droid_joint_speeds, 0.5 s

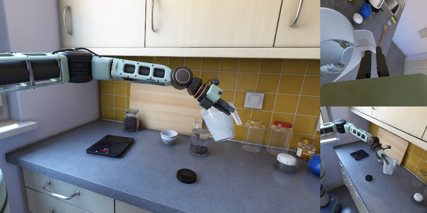R joints 44 81 -83 77 -118 -26 -32, 17 -807 242, -54 -68 -50, -73 8 68, 10. Torso joints 268. Camera -343 -320 374, 87 -45 -21, -45 -89 5

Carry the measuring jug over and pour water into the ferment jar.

[-0.06, 0.15, -0.21, -0.05, -0.16, -0.15, 0.20, 1.00, 0.000]
